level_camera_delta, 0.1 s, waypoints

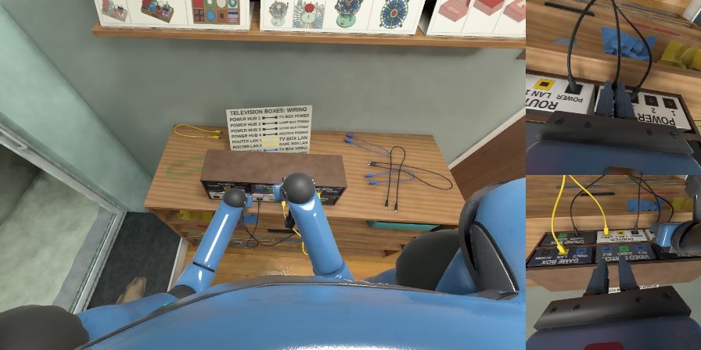R 74 646 324, -4 92 39, -99 0 -11, 21. L -86 833 380, 2 93 38, -100 0 6, 10. Base. Camera 873, 0 85 53, 100 0 0

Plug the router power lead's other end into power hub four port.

R500501502500500500500 L500500506501500500490 B501500500
